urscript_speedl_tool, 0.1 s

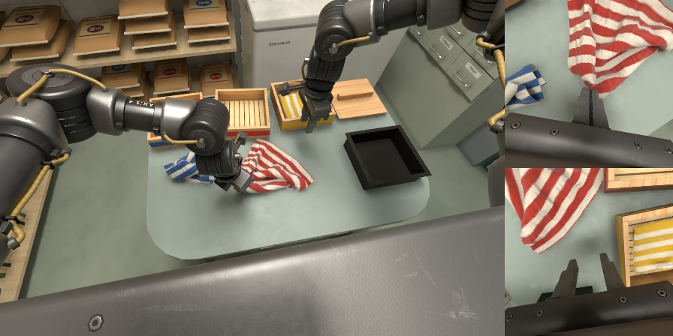R 165 548 463, 0 100 0, -21 0 98, 36. L -39 606 296, 16 96 21, 79 1 -61, 2. Camera 673, 0 87 49, 100 0 0

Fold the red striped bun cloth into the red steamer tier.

speedl(in_tool([0.086, 0.028, 0.008, 0.00, -0.01, -0.67]), a=5) # right
rq_move(171) # right
speedl(in_tool([0.000, 0.000, 0.000, 0.00, 0.00, 0.00]), a=5) # left
rq_move(254) # left
